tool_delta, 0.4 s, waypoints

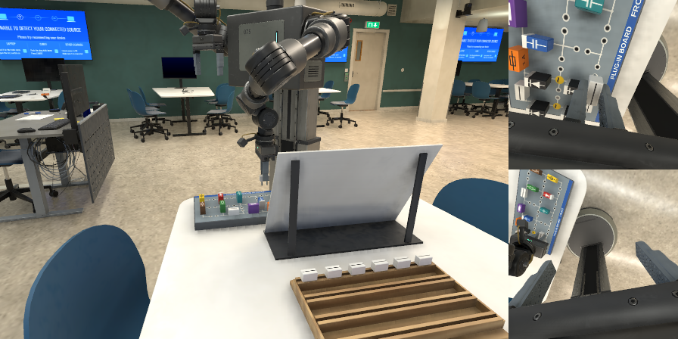R -164 24 1165, 0 100 0, -75 0 66, 110. L 37 375 1030, 1 100 0, -19 0 98, 16. Base. Camera 479, 0 32 95, 100 0 0

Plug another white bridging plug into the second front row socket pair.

R500499500500500500500 L500505504500501499484 B500500500
